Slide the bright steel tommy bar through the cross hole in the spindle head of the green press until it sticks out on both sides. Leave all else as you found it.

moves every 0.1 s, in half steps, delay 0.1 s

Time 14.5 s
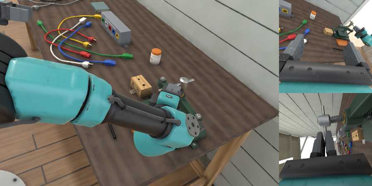C543 R541608380535499594501600500007 L419587434596519522527468409094

R508500503
R515500507
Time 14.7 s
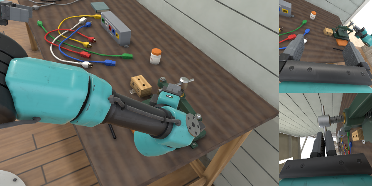C543 R541608380535499594501600500006 L419587434596519522527468409094

R520500510
R521500511
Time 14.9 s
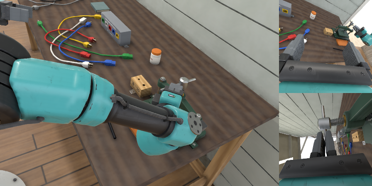C543 R543608381535499594501600500006 L419587434596519522527468409094

R520500510
R515500507
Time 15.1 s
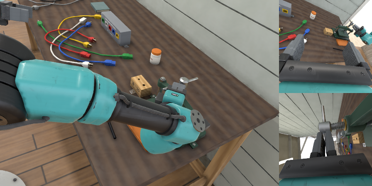C543 R545608382535499594501600500006 L419587434596519522527468409094

hold
hold
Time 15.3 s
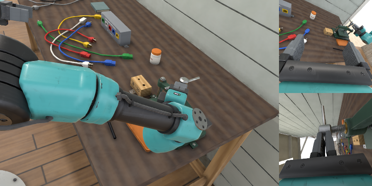C543 R546608383535499594501600500006 L419587434596519522527468409094

hold
R501500498500502500517
hold
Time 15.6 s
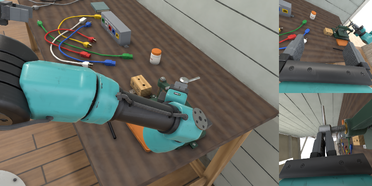C543 R546608383535499594501600500006 L419587434596519522527468409094

hold
hold
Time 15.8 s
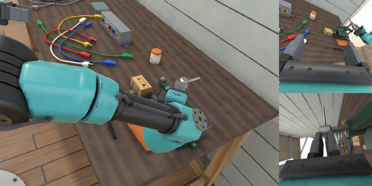C543 R546608383536499593501600500019 L419587434596519521527468409094

R496500491500500500540
R489500472500500500540
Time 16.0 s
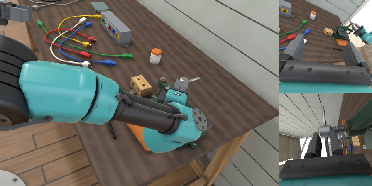C543 R546608383536499593501600500023 L419587434596519521527468409094

R480500449500500500540
R472500432500500500540
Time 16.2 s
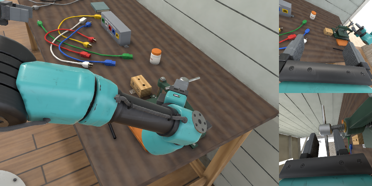C543 R545608380536499593501600500041 L419587434596519522527468409094

R471500427500498500540
R473500428500498500534
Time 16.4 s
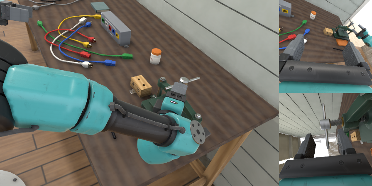C543 R542608373536499593501600500059 L419587434596519521527468409094

R477502440
R482500458
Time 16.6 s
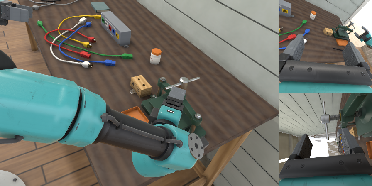C543 R540608366535499594501600500073 L419587434596519521527468409094

R489500476
R496500491
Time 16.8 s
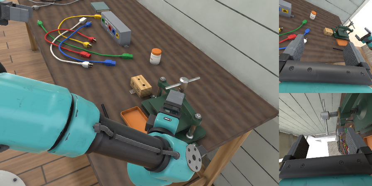C543 R538608359535499593501600501093 L419587434596519521527468409094

hold
hold
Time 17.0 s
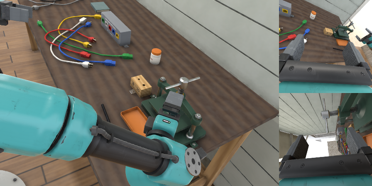C543 R537608358535499594501600501093 L419587434596519521527468409094

hold
hold
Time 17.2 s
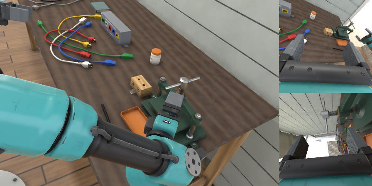C543 R537608358535499594501600500093 L419587434596519522527468409094

hold
hold
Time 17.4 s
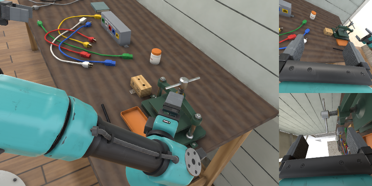C543 R537608358535499594501600500093 L419587434596519522527468409094

hold
hold
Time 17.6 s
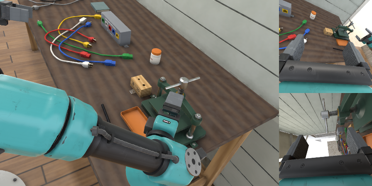C543 R537608358535499594501600500093 L419587434596519522527468409094

hold
hold
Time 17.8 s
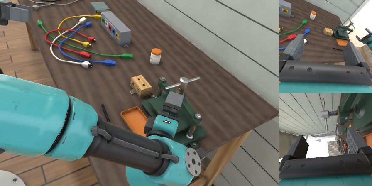C543 R537608358535499594501600500093 L419587434596519522527468409094

done
